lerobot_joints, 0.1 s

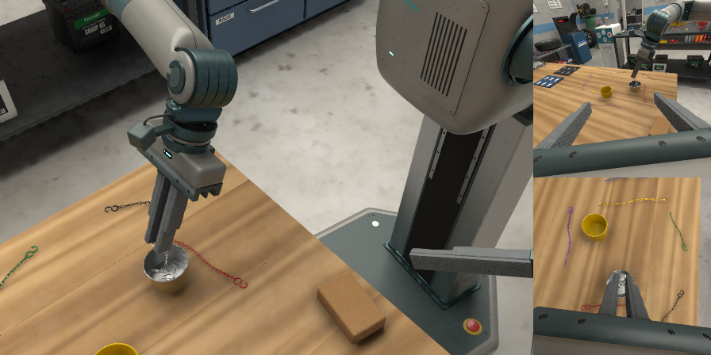R joints 95 17 -92 107 -110 84 81, 628 27 104, 40 8 -91, 18 -98 0, 13. L joints 7 58 33 127 -71 79 -18, 478 357 254, 53 -75 -41, -81 -58 1, 128. Torso joints 650. Camera 746 523 761, -35 -58 -74, -85 52 0
{"right_j1.pos": 95.2, "right_j2.pos": 16.6, "right_j3.pos": -92.1, "right_j4.pos": 106.8, "right_j5.pos": -109.5, "right_j6.pos": 83.7, "right_j7.pos": 81.4, "right_grip.pos": 10, "left_j1.pos": 7.4, "left_j2.pos": 57.6, "left_j3.pos": 32.7, "left_j4.pos": 126.5, "left_j5.pos": -70.8, "left_j6.pos": 78.5, "left_j7.pos": -18.4, "left_grip.pos": 100, "t1.pos": 650.0}

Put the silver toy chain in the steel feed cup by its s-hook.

{"right_j1.pos": 92.8, "right_j2.pos": 16.7, "right_j3.pos": -93.6, "right_j4.pos": 107.5, "right_j5.pos": -112.5, "right_j6.pos": 82.6, "right_j7.pos": 82.4, "right_grip.pos": 8, "left_j1.pos": 7.4, "left_j2.pos": 57.6, "left_j3.pos": 32.8, "left_j4.pos": 126.5, "left_j5.pos": -70.8, "left_j6.pos": 78.5, "left_j7.pos": -18.4, "left_grip.pos": 100, "t1.pos": 650.1}
